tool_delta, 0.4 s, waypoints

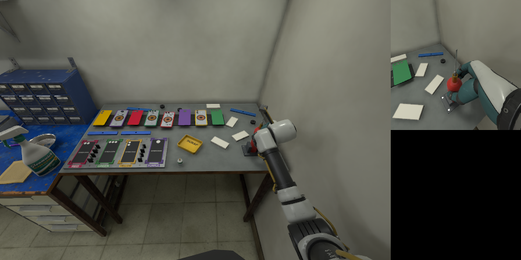R 299 547 565, -35 84 42, 78 0 63, 34, tips 17 21 124, 24 69 125, 6 70 125, -10 41 58, -21 40 53. Base. Head -13 42. Camera 682, 0 69 73, 100 0 0

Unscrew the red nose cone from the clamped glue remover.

R500501500533500450485t498515496i499495499m500493498r500501499l500501498 B500500500
